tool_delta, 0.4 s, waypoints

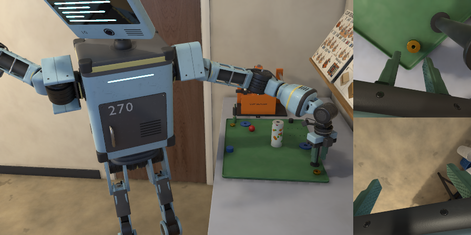R -655 393 932, 1 100 0, 56 -1 -83, 110. L 544 760 1130, -1 100 1, 94 1 34, 38. Base. Camera 1627, -3 43 90, 100 7 0

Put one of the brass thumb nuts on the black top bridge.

R500500500500500500500 L498504569499499500500 B500500500
